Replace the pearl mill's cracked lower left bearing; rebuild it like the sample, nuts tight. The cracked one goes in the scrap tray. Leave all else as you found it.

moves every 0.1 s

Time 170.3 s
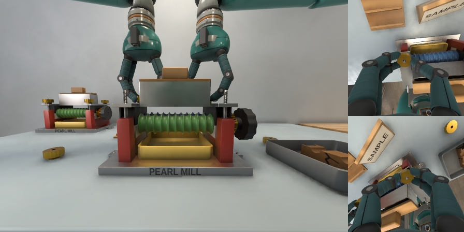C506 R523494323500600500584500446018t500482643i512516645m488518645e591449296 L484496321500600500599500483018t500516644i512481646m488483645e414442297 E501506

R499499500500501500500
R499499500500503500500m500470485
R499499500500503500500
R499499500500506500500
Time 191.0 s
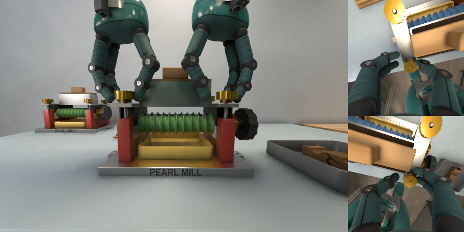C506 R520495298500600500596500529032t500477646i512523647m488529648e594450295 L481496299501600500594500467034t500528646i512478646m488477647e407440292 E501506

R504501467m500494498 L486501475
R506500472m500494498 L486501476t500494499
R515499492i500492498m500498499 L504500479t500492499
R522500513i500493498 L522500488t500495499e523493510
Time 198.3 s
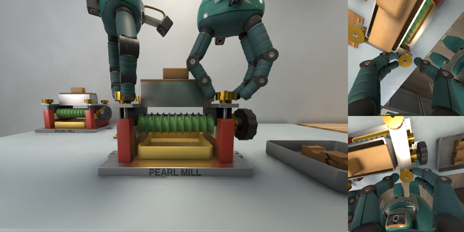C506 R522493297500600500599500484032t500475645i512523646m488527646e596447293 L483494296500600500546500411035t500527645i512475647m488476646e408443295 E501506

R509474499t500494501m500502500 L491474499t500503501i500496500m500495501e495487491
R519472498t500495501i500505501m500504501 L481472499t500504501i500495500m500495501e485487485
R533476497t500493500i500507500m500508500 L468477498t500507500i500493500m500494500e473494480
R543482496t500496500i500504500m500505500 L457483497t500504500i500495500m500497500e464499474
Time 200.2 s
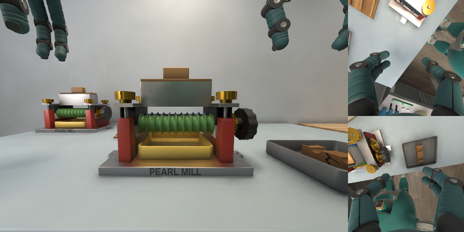C506 R553476294500600500599500484069t500456646i512543646m488543647e619443272 L452477295500600500546500411070t500544645i512457647m488457647e384440274 E501506

done
